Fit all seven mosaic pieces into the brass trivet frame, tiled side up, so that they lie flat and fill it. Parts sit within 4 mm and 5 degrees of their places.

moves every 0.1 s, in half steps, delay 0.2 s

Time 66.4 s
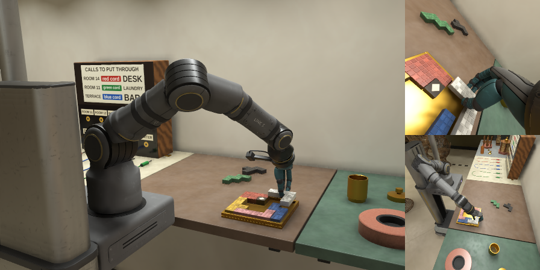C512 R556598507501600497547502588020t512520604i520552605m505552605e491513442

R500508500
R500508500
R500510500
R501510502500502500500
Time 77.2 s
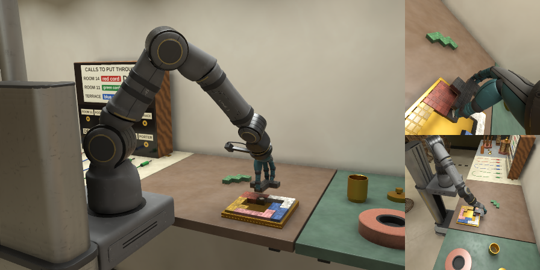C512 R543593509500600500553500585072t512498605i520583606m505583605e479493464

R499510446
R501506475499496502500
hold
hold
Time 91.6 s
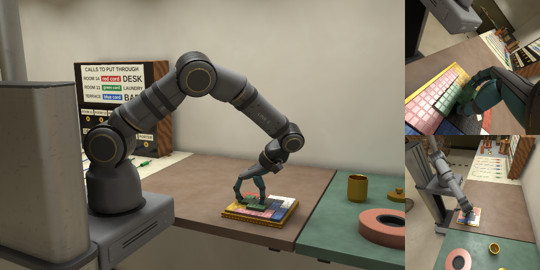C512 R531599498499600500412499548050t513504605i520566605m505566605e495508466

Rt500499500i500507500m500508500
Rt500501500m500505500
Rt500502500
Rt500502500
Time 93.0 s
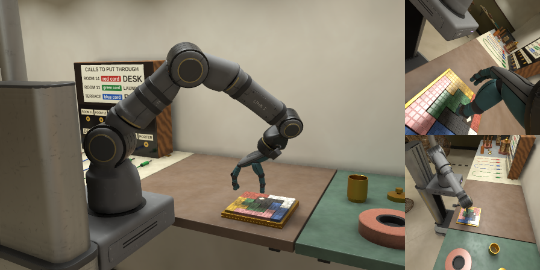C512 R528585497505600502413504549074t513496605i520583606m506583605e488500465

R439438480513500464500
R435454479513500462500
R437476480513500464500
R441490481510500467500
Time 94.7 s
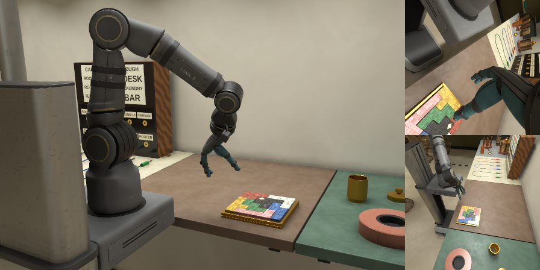C512 R511575491541590514419529551077t513495605i520584606m506584605e449483471

done
